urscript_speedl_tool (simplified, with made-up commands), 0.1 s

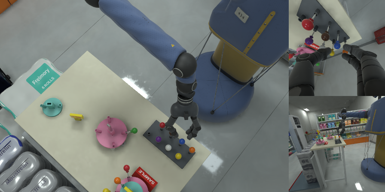R 173 1267 278, 3 84 -55, 100 1 7, 33, tips 0 -28 176, 15 27 178, -15 27 178. Base. Camera 2260, 1 94 33, 100 -1 0

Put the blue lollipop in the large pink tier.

speedl(in_tool([0.008, 0.001, 0.098, -0.04, -0.04, 0.03]), a=5)
rq_move(200)
set_thumb([0.000, 0.000, 0.000])
set_index([0.000, 0.000, 0.000])
set_middle([0.000, 0.000, 0.000])
set_base([0.000, 0.000, 0.00])
